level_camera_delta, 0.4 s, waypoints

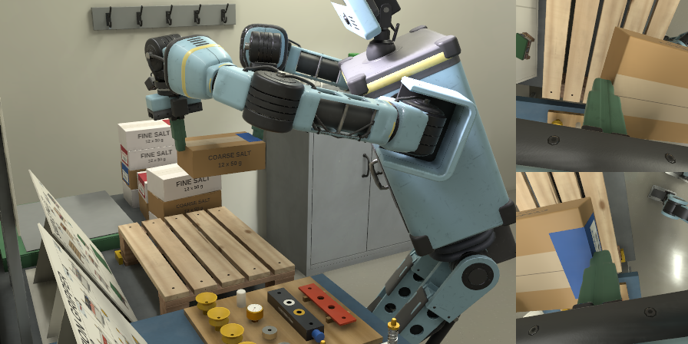R -3 350 1333, -9 99 -6, 89 11 44, 0. L -177 347 1253, 9 99 5, 89 -10 45, 0. Base. Camera 1453, 0 31 95, 100 1 0

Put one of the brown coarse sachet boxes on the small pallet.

R491498500498501503500 L506499507501501497501 B501499499
